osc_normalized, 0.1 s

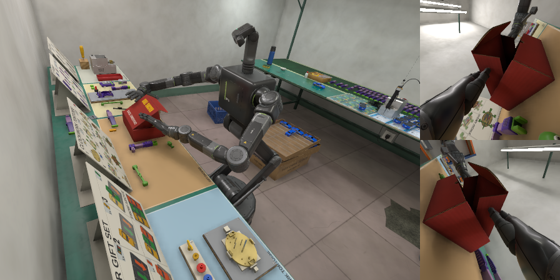R 528 -428 71, 68 39 -61, 18 73 66, 32, tips 60 102 74, 28 145 96, 4 154 102, -17 145 98, -40 122 85. L 533 -109 70, 67 -40 -62, -16 74 -65, 30, tips 57 -104 74, 26 -144 96, 4 -153 102, -18 -145 98, -40 -123 85. Base. Camera 848 877 720, -50 -68 -54, -84 52 12

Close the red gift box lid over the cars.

[-0.064, -0.030, 0.038, -0.031, 0.094, 0.028, 0.41, -0.010, 0.001, 0.000, 0.000, 0.000, 0.000, 0.000, 0.000, 0.000, 0.000, 0.000, 0.000, 0.000, 0.000, 0.000, -0.008, 0.020, 0.022, 0.090, 0.090, -0.059, 0.43, 0.000, 0.000, 0.000, 0.000, 0.000, 0.000, 0.000, 0.000, 0.000, 0.000, 0.000, 0.000, 0.000, 0.000, 0.000, 0.000, 0.000, 0.000]
